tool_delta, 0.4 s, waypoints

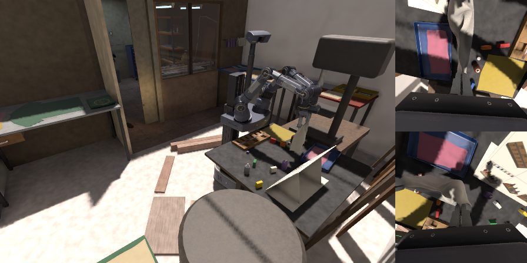R 719 670 1230, 4 100 -5, -36 -4 -93, 2. L 831 693 1336, 5 100 -5, -68 7 73, 2. Base. Camera 1759, 0 51 86, 100 0 0

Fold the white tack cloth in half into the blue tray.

R537466504497503471503 L454482504504500500498 B500500500
